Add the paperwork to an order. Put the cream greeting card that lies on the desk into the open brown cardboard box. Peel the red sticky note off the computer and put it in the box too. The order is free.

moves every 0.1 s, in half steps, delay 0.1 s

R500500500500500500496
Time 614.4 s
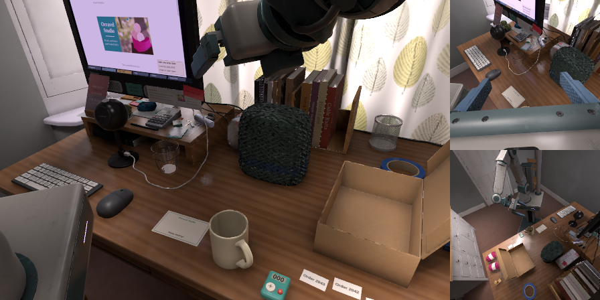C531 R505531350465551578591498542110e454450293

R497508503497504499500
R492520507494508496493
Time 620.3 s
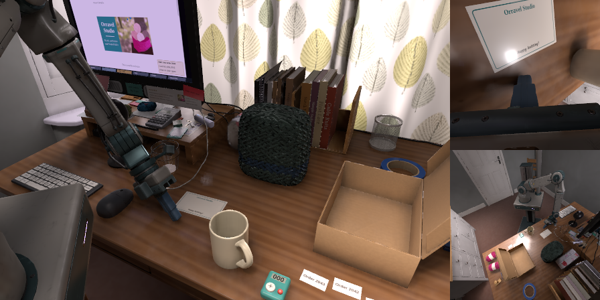C531 R466632379549581467567441455000e416500377

R535478540e571482494
R549486560e577500500
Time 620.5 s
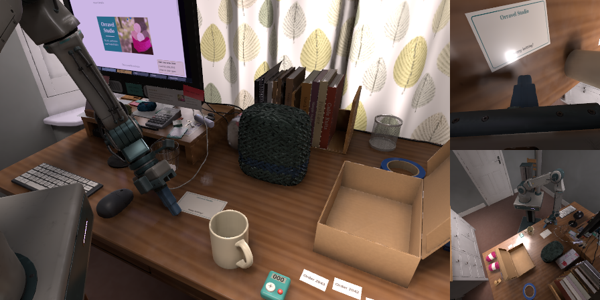C531 R468628382549581468567441455000e423498376

R554494567e564514505
R542508553e540526510
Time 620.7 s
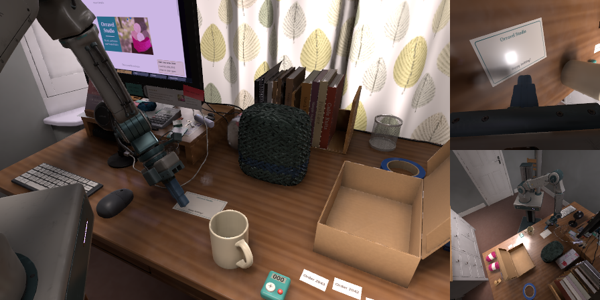C531 R474627389549581467567441455000e430499377

R526522533499498503500e522532513
R513524517e509528512
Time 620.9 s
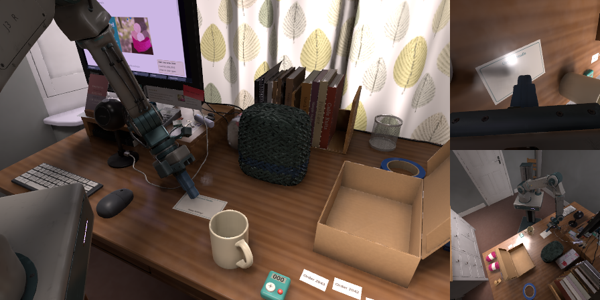C531 R478629394549581467567441455000e433503378

R504522505e501522508
R500520500502500499500e496516506
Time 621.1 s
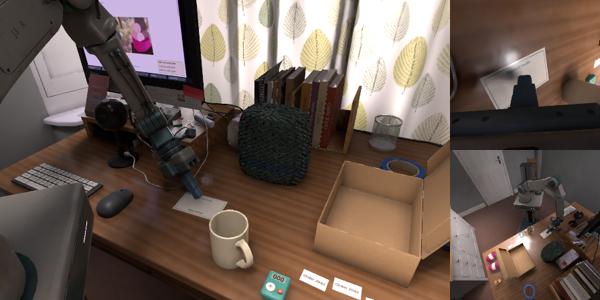C531 R479631395548581467568442455000e434505379

R498516501e500512504
R500508500
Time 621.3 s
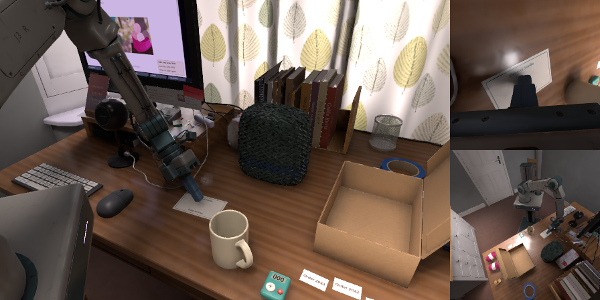C531 R479633395548581467568442455000e433507380

R499504498500500500500
hold
